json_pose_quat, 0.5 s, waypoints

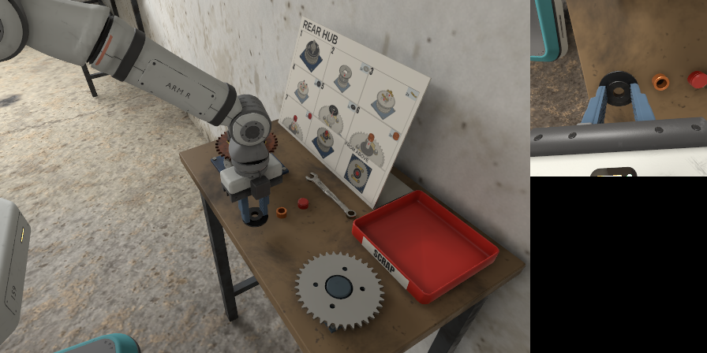R 652 -67 42, -1 0 -100, 99 14 -1, 32. Base. Camera 498 -594 605, 25 72 -65, 93 -36 -4
{"arm": {"position": [0.652, -0.067, 0.042], "rotation": [0.003, -0.655, -0.755, 0.001], "gripper": 0.032}, "base": [0.000, 0.000, 0.000]}

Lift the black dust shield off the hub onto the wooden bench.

{"arm": {"position": [0.651, -0.069, 0.017], "rotation": [0.003, -0.659, -0.753, 0.002], "gripper": 0.044}}
